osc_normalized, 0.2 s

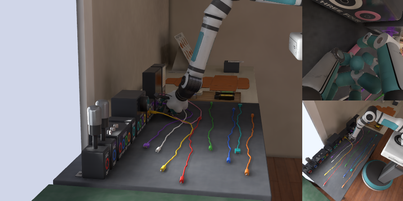R 678 -35 14, 49 -57 -67, -58 -78 23, 21, tips 0 12 126, 25 -8 146, 15 21 147, 14 -10 105, 22 8 81. Base. Camera 359 1984 519, 19 -96 -21, -98 -19 0

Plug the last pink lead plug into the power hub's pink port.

[0.005, -0.003, -0.070, 0.000, 0.000, 0.000, 0.57, 0.000, 0.005, 0.008, 0.000, 0.000, 0.000, 0.000, 0.000, 0.000, 0.000, 0.000, 0.000, 0.000, 0.000, 0.000, 0.000, 0.000, 0.000]
